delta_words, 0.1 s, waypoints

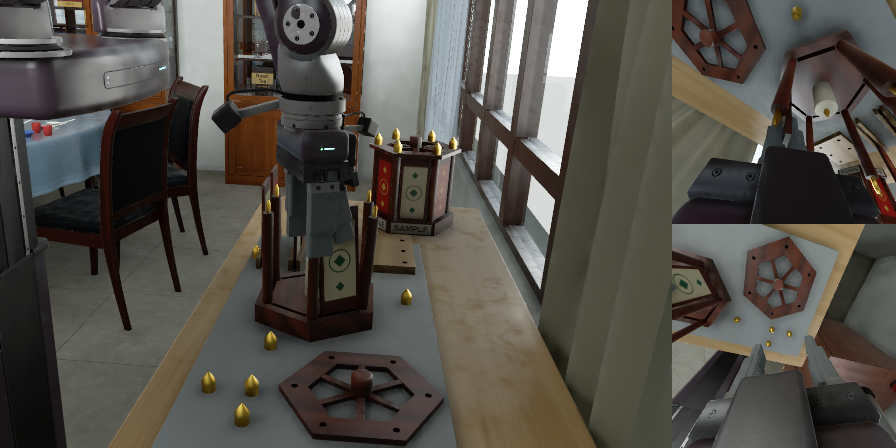R -19 237 647, 1 100 0, 37 0 -93, 58. L 21 304 853, 26 96 4, -44 8 89, 9. Base. Camera 471, 1 32 95, 100 -4 0

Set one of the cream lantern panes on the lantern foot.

R right 1 away 1 tipaway 0 L left 3 down 3 away 3 tipaway 0 close 9 B501500501
